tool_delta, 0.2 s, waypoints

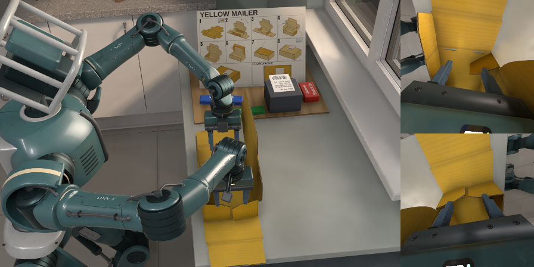R 41 973 864, 0 99 11, -100 1 -5, 67. L 30 975 1096, 3 99 -15, 100 -4 -4, 67. Base. Camera 1056, -3 64 77, 100 5 0

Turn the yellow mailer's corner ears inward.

R501499515500498499500 L500497481505499499460 B500500500
